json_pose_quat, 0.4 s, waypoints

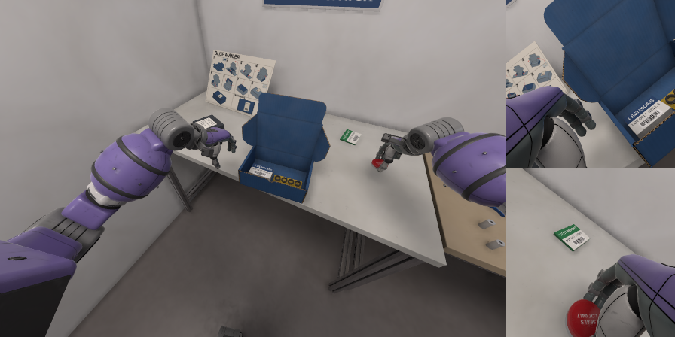R 648 -344 949, 1 0 -100, 97 -26 1, 44, tips 15 16 124, 24 76 125, 6 76 125, -10 43 56. L 513 194 997, 13 -4 -99, -95 29 -14, 63, tips 15 -7 124, 24 -86 125, 6 -85 126, -10 -40 66. Base. Head 12 47. Camera 132 17 1381, 67 14 -73, 21 -98 0
{"right": {"position": [0.648, -0.344, 0.949], "rotation": [0.004, 0.794, 0.608, 0.003], "gripper": 0.044, "thumb": [0.015, 0.016, 0.124], "index": [0.024, 0.076, 0.125], "middle": [0.006, 0.076, 0.125], "ring": [-0.010, 0.043, 0.056]}, "left": {"position": [0.513, 0.194, 0.997], "rotation": [0.040, -0.594, 0.802, -0.056], "gripper": 0.063, "thumb": [0.015, -0.007, 0.124], "index": [0.024, -0.086, 0.125], "middle": [0.006, -0.085, 0.126], "ring": [-0.010, -0.040, 0.066]}, "base": [0.000, 0.000, 0.000], "head": [0.211, 0.822]}

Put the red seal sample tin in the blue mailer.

{"right": {"position": [0.545, -0.227, 0.976], "rotation": [0.027, 0.751, 0.659, 0.028], "gripper": 0.030, "thumb": [0.016, 0.031, 0.122], "index": [0.023, 0.068, 0.124], "middle": [0.006, 0.069, 0.123], "ring": [-0.010, 0.042, 0.056]}, "left": {"position": [0.514, 0.195, 0.998], "gripper": 0.064, "index": [0.024, -0.085, 0.125]}}
